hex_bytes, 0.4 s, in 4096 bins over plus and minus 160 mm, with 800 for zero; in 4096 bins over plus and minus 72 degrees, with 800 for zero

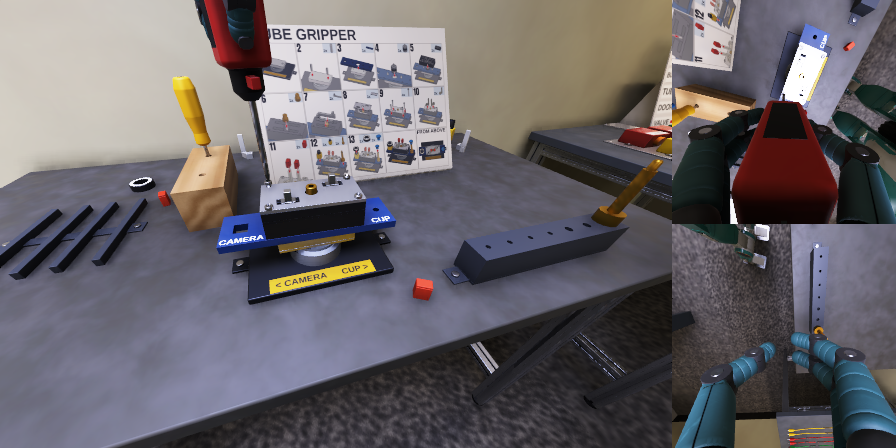R 330 -43 137, 1 100 -1, -24 1 97, 17, tips 0 -18 146, 12 16 146, -12 16 146. L -83 -15 245, 0 100 1, 50 0 -87, 35, tips 0 26 144, 12 -26 146, -12 -26 146. Base. Head 0 38. Camera 232, 0 61 79, 100 0 0

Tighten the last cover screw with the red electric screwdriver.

800800800800800800DDF800800800800800800800800800805806873800800800D63800800800800800800800800800800800800800800
